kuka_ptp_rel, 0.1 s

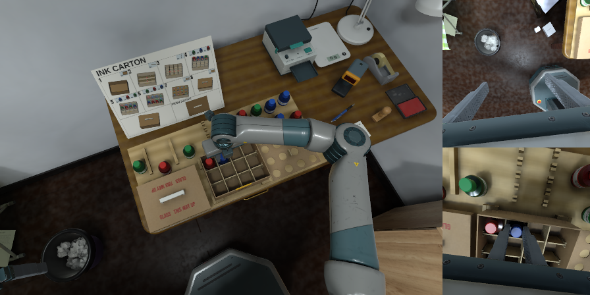R joints 78 43 -80 104 -98 94 66, 597 -234 78, 0 0 -100, -11 -99 0, 28. L joints 106 66 -81 113 106 -108 50, 498 392 300, 0 0 -100, 0 -100 0, 128. Torso joints 605. Base. Camera 358 -89 993, 28 -16 -95, -48 -88 1

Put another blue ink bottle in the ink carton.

R: PTP_REL {A1 0.53, A2 0.02, A3 0.26, A4 0.06, A5 0.53, A6 0.51, A7 0.03}
R: GRIP(39.1)
